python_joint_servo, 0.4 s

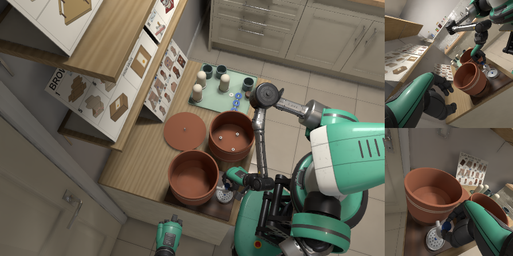R joints 108 7 -103 119 67 -100 155, 358 64 179, 16 20 -97, 79 -62 0, 8, tips 16 30 124, 16 62 125, 6 45 63, -10 43 56, -22 42 51. L joints 71 44 -10 70 99 -114 -63, 499 332 389, 18 -25 -95, -2 97 -26, 24, tips 15 -27 124, 24 -66 126, 7 -66 125, -10 -41 66, -22 -39 60. Torso joints 307. Base. Camera 382 484 1556, 13 -42 -90, -96 -29 0
right.servo_j([1.880, 0.124, -1.802, 2.085, 1.166, -1.738, 2.699])
right.gripper.move(0.008)
right.move_thumb(0.016, 0.030, 0.124)
right.move_index(0.016, 0.062, 0.125)
right.move_middle(0.006, 0.045, 0.063)
right.move_ring(-0.010, 0.043, 0.056)
right.move_little(-0.022, 0.042, 0.051)
left.servo_j([1.233, 0.775, -0.176, 1.221, 1.725, -1.995, -1.098])
left.gripper.move(0.024)
left.move_thumb(0.015, -0.027, 0.124)
left.move_index(0.024, -0.066, 0.126)
left.move_middle(0.007, -0.066, 0.125)
left.move_ring(-0.010, -0.041, 0.066)
left.move_little(-0.022, -0.039, 0.060)
torso.move(0.307)
base.move(0.000, 0.000, 0.000)

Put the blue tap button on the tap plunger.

right.servo_j([1.865, 0.117, -1.821, 2.081, 1.146, -1.729, 2.709])
right.gripper.move(0.000)
right.move_thumb(0.018, 0.046, 0.119)
right.move_index(0.018, 0.047, 0.120)
right.move_little(-0.022, 0.042, 0.050)
left.move_index(0.024, -0.067, 0.126)
left.move_middle(0.007, -0.067, 0.125)
left.move_little(-0.021, -0.039, 0.060)
